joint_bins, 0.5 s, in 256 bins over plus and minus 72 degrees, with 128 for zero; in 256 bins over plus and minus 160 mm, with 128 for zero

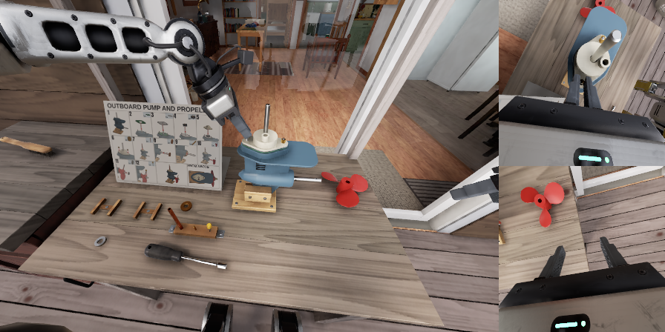R joints 136 103 -121 121 -98 88 19, 357 -439 232, 34 0 -94, 0 -100 0, 66. L joints 114 36 -109 98 -61 55 -22, 477 48 278, 12 -48 -87, -97 -24 0, 9. Torso joints 375. Base. Head 5 45. Camera 121 7 511, 71 6 -71, 9 -100 0

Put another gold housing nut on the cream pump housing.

128 128 128 128 128 128 128 153 126 128 127 128 127 126 128 0 128 128 128 128 128 128
